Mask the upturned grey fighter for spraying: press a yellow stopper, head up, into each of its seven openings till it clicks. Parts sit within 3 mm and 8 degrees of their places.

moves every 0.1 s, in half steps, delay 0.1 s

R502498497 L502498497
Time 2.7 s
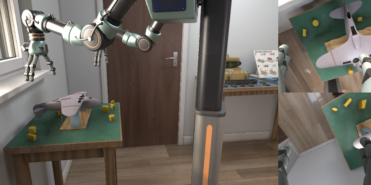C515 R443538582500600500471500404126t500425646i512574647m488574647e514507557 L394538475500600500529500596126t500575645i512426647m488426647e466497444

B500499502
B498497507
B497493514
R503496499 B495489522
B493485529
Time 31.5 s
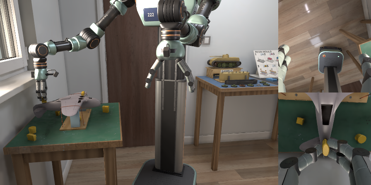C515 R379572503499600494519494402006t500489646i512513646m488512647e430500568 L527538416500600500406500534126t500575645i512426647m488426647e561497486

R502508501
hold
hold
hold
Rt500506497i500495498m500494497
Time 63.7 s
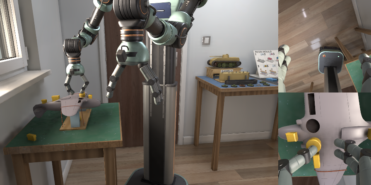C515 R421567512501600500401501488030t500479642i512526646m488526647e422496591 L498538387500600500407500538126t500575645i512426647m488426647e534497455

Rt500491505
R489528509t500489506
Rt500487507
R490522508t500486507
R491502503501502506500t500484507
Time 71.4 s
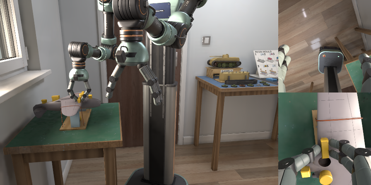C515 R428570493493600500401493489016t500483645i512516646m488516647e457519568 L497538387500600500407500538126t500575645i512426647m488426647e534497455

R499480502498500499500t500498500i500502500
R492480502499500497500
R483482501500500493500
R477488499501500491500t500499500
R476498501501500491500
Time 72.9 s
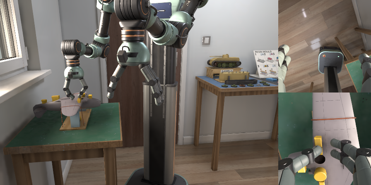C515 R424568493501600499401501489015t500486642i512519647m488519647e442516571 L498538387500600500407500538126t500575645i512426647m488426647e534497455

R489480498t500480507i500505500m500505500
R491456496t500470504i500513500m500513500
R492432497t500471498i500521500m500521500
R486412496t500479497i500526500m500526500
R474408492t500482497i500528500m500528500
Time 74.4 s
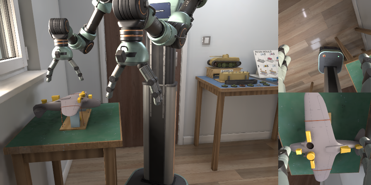C515 R414545489500600500401500489126t500425646i512574647m488575647e420508566 L497538387500600500407500538126t500575645i512426647m488426647e534497455

Rt500500499
R503498502
hold
hold
B500500499
B499501495
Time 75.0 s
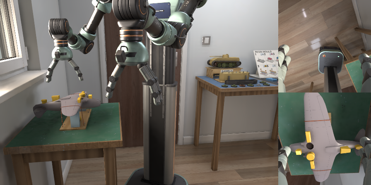C515 R414545489500600500401500489126t500425645i512574647m488575647e420508566 L497538387500600500407500538126t500575645i512426647m488426647e534497455

B497502489
R503498502 B495504482
B494505476
B493507470
B491508464
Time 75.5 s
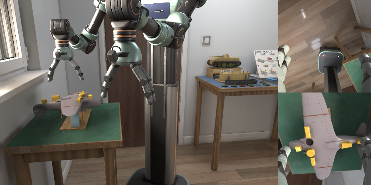C515 R414545495500600500400500494126t500425645i512574647m488575647e423508572 L492538389500600500409500542126t500575645i512426647m488426647e532497456

B490510458
B489511452
B488512447
B486512443
B485514438
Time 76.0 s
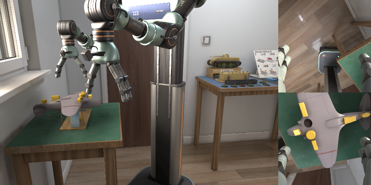C515 R415545516500600500400500509126t500425645i512574647m488575647e436508590 L475538398500600500417500556126t500575645i512426647m488426647e526497458

B484515433
B483516429
B482517425
B482518423
B482519420
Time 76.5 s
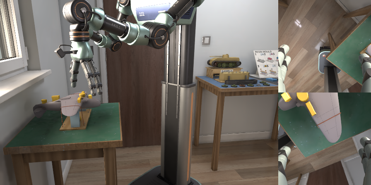C515 R423545547500600500406500533126t500425645i512574647m488575647e462508614 L454538419500600500433500574126t500575645i512426647m488426647e517497464

B481519417
B480519415
B480520413
B480520413
B480521412
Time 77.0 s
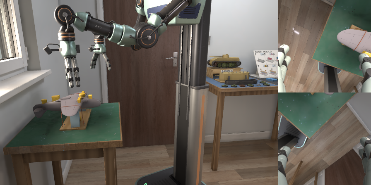C515 R443545581500600500420500560126t500425645i512574647m488575647e500508633 L434538450500600500458500591126t500575645i512426647m488426647e508497474

B479521410
B479521411
B479520411
B480520413
L501498498 B480520412
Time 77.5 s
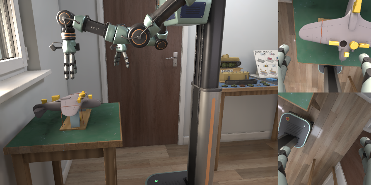C515 R475545609500600500443500582126t500425645i512574647m488575647e546508640 L425538487500600500489500599126t500575645i512426647m488426647e503497487

B480520413
B481519418
B481519417
B481519421
B482517425
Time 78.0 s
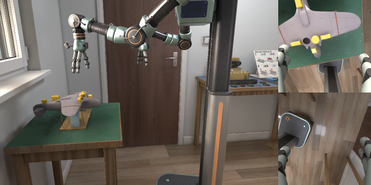C515 R513545625500600500471500596126t500425645i512574647m488575647e589508633 L427538525500600500520500598126t500575645i512426647m488426647e501497501

B484516430
B485515433
B485515437
B486513441
B487512447
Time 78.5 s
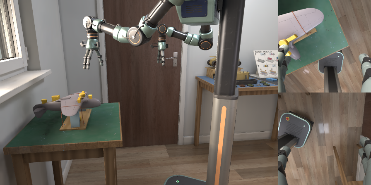C515 R546545629500600500496500600126t500425645i512574647m488575647e622508618 L438538553500600500544500590126t500575645i512426647m488426647e503497512

B488511451
B490509457
B491508462
B493507470
B494506475
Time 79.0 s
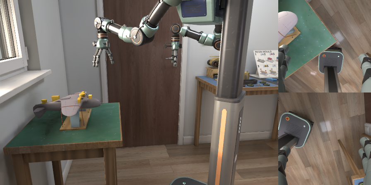C515 R568545627500600500512500599126t500425645i512574647m488575647e641508604 L449538570500600500558500581126t500575645i512426647m488426647e506497518

B496504481
B496502487
B498501493
hold
hold
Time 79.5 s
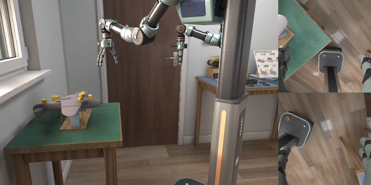C515 R576545625500600500519500598126t500425645i512574647m488575647e648508597 L453538576500600500563500577126t500575645i512426647m488426647e508497521

hold
hold
hold
hold
hold
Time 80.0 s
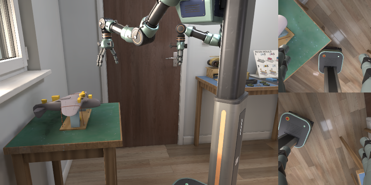C515 R576545626500600500519500598126t500425645i512574647m488575647e648508597 L453538577500600500563500577126t500575645i512426647m488426647e508497521

hold
hold
R499500497 L499500497
R499508497e496514499 L501508496e497510501
R502524497e497530501 L501524496e497526501
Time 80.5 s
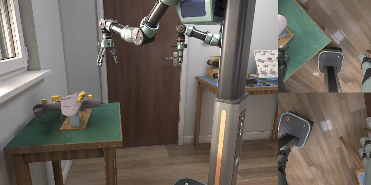C515 R576546626500600500519500598126t500425645i512574647m488575647e647508597 L453538577500600500563500577126t500575645i512426647m488426647e508497521

R502540497e498544499 L501542496e497540501
R501552498e497550493 L501552498e498544499
R501552498e496550492 L501552498e498544499
R501544498e496546495 L501546498e498542499
R502540497e496544499 L501540496e497540501
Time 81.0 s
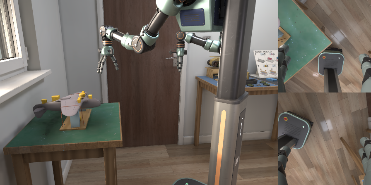C515 R576558626500600500519500598126t500425645i512574647m488575647e647518596 L453550577500600500563500577126t500575645i512426647m488426647e508507521

R501530496e497540508 L501530496e496538502
Re498526511 Le496526502
R501500498
hold
hold
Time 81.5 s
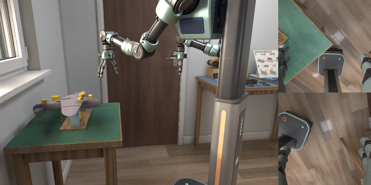C515 R576563626500600500519500598126t500425645i512574647m488575647e648525597 L453555576500600500563500577126t500575645i512426647m488426647e508515521

hold
L502508468t500496500i500504500m500504500
L502516436t500488500i500512500m500512500
L503524406t500488500i500512500m500512500
L502526393t500490500i500511500m500511500
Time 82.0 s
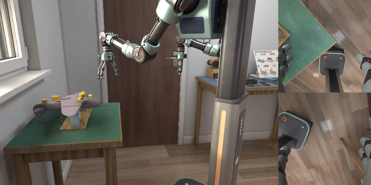C515 R576563626500600500519500598126t500425645i512574647m488575647e648525597 L454557569500600500563500577117t500568646i512434647m488434647e509518517

L502530386499506502500t500493500i500511500m500511500
L502528393498514503500t500494500i500511500m500511500
L503520420496540509500t500494500i500511500m500511500
L504514447493566514500t500494500i500511500m500511500
L504508464488580518500t500493500i500511500m500511500
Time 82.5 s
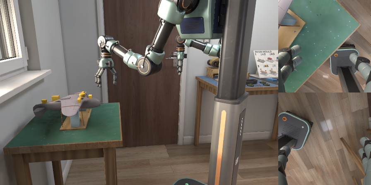C515 R576563625500600500519500598126t500425645i512574647m488575647e648525597 L454564544495600499577505563089t500556646i512450647m488450647e514532497

L503508466485582519500t500492500i500511500m500511500
L503508466483582518500t500491500i500512500m500512500
L504510462479584517500t500491500i500511500m500511500
L504510462476582518500t500491500i500505500m500505500
L503508463474580517500t500492500i500505500m500504500
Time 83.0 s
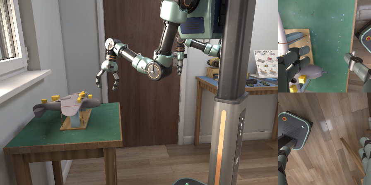C515 R576563625500600500519500598126t500425645i512574647m488575647e648525597 L455567535476597495597523494062t500545646i512466647m488466647e526536492

L504508464470580516500t500489500
L504508464467578514500t500499499i500504499m500504499
L504508462464578514500t500495499i500506499m500506499
L502504461461578515500t500499500i500501500m500501500
L504502462460574514500t500494500i500502500m500502500
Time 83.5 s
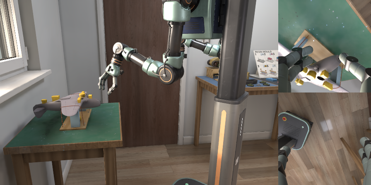C515 R576563625500600500519500598126t500425645i512574647m488575647e648525597 L455569526458591491565522427048t500536645i512471646m488471646e539539486

L504502462455574513500t500497500i500497500m500498500
L503502463453570512500
L503502463449570512500m500498500
L504502462446568512500
L503502463449562512500
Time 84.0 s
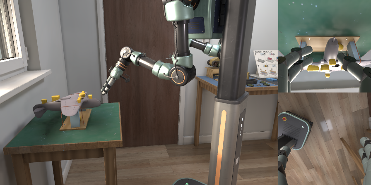C515 R576563625500600500519500598126t500425645i512574647m488575647e647525597 L455569516442580487505488401046t500532645i512469646m488469646e551539479

L502500475467540507500
hold
hold
hold
L500500486476524503500
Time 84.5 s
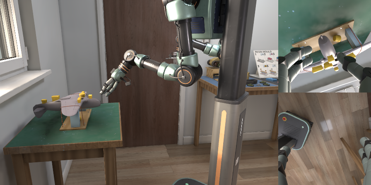C515 R576563625500600500519500598126t500425645i512574647m488575647e647526597 L455569513436575486483469407046t500532645i512469646m488469646e557539475

L501500469453548509500
L505500460438558509500
L505498460436556510500
L503500463434554509500
L501504462432552508500
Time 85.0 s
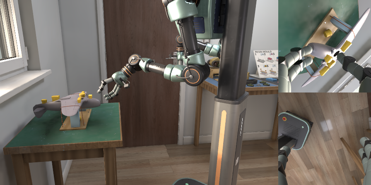C515 R576563625500600500519500598126t500425645i512574647m488575647e647525597 L456569505425564484454431444046t500532645i512469646m488469646e563537469

L500508464432548508500
L502512465428546507500
L503518471427544509500
L504526476425542508500
L502532482423538507500
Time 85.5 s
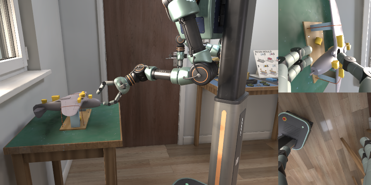C515 R576563625500600500519500598126t500425645i512574647m488575647e647526597 L456572497414548482450415517046t500532645i512469646m488469646e569535461

L502534487422534506500
L501536491422532506500
L501538496421528507500
L501536498419526506500
L501536498419522506500
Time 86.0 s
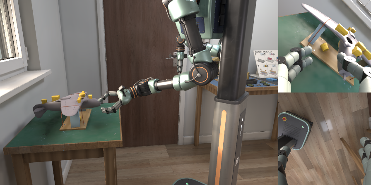C515 R576563625500600500519500598126t500425645i512574647m488575647e647526597 L456581495406530480467450580046t500532645i512469646m488469646e569534459

L499532497430518504500
L497532498442512504500
L489534498456508504500
L481536499466504504500
L473532501481498507500
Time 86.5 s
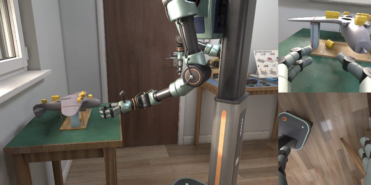C515 R576563625500600500519500598126t500425645i512574647m488575647e647526597 L454590495403515480480500598046t500532645i512469646m488469646e562537463

L466528504492492509500
L459520504499492509500
L456512504
L457506503501498503500
L466504501
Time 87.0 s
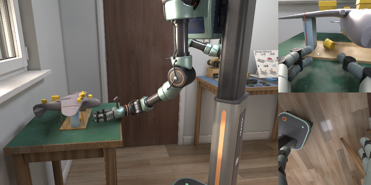C515 R576563626500600500519500598126t500425645i512574647m488575647e647526597 L445596496403508475476505597046t500532645i512469646m488469646e548540470

L471502500
L478500500
L488500499
hold
hold
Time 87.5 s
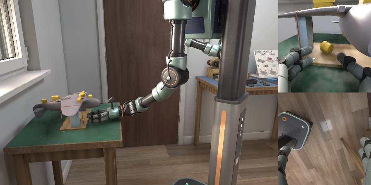C515 R576563625500600500519500598126t500425645i512574647m488575647e647525597 L439597496403507475475505597046t500532645i512469646m488469646e541540472

hold
hold
hold
L502498497
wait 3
L488498497501500498500t500498500i500501500m500501500
L476498496501498496500t500495499i500503500m500504500
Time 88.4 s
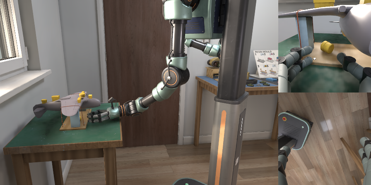C515 R576563625500600500519500598126t500425645i512574647m488575647e647525597 L439596496403507475475505597046t500532645i512469646m488469646e542540472

L467498495501498496500t500499500i500501500m500501500
L464500496501498496500t500496500i500503500m500503500
L464500496501498496500t500500501i500501500m500500501
L467500495501498496500m500500501
R501498498 L477502494501498496500t500501500m500499500
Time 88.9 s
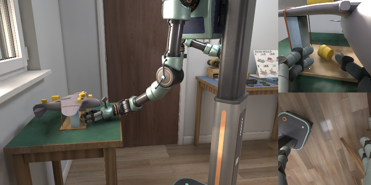C515 R576563625500600500519500598126t500425645i512574647m488575647e647525597 L431596495404511473474505596040t500528645i512471646m488472647e536540472

L485500497
L492500497m500500499
hold
hold
hold
L496500499
